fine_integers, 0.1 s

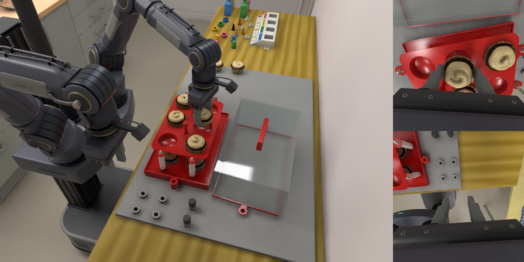R 381 -327 263, 0 1 -100, 0 -100 -1, 36. L 511 -12 168, 0 0 -100, -27 -96 0, 58. Base. Camera 665 -670 800, -18 67 -72, 97 26 0
38064,-32739,26262,-31365,8,18,3575,51136,-1227,16791,31123,-4252,-45,5835,0,0,0

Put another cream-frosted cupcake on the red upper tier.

38062,-32730,26264,-31372,8,19,3575,51192,-1202,16509,31126,-4250,-43,5808,-10,-3,-1
